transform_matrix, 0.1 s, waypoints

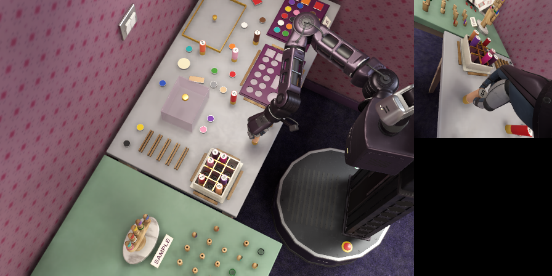R 418 -3 77, 0 0 -100, 82 58 0, 10, tips 13 22 104, 13 53 105, 6 37 60, -8 34 54, -18 33 48. Base. Camera 474 688 1801, 6 -35 -94, -98 -21 2
matrix: -0.578 0.816 0.000 0.418 0.816 0.578 0.001 -0.003 0.001 0.001 -1.000 0.077; gripper: 0.010; thumb: 0.013 0.022 0.104; index: 0.013 0.053 0.105; middle: 0.006 0.037 0.060; ring: -0.008 0.034 0.054; little: -0.018 0.033 0.048
base: 0.000 0.000 0.000

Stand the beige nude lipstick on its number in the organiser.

matrix: -0.571 0.821 0.002 0.422 0.821 0.571 0.002 0.004 0.000 0.003 -1.000 0.137; gripper: 0.000; thumb: 0.014 0.029 0.103; index: 0.014 0.047 0.104; middle: 0.006 0.037 0.056; ring: -0.008 0.034 0.051; little: -0.017 0.033 0.046
